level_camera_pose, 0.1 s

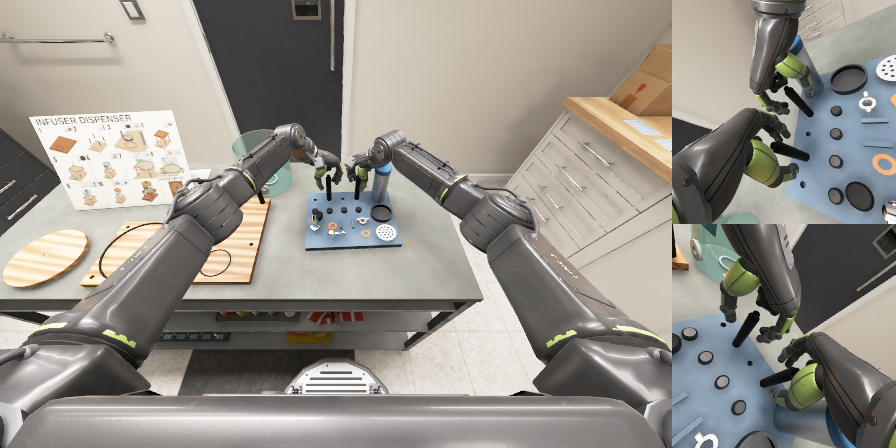R 72 513 581, 0 100 0, -46 0 89, 40, tips 15 19 124, 23 75 125, 6 74 125, -10 40 66, -22 39 59. L -26 509 576, -1 100 0, -79 0 -61, 40, tips 15 -19 124, 24 -75 125, 6 -74 125, -10 -40 66, -21 -39 60. Base. Head 0 52. Camera 602, 0 79 62, 100 0 0
R518628395500600500454500589040t500500500i500500500m500500500r500500500l500500500 L494627394499600500421500439040t500500500i500500500m500500500r500500500l500500500 B500500500 E500500

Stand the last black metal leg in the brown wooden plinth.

Rl501500499 L493627394499600500421500439040m500501500
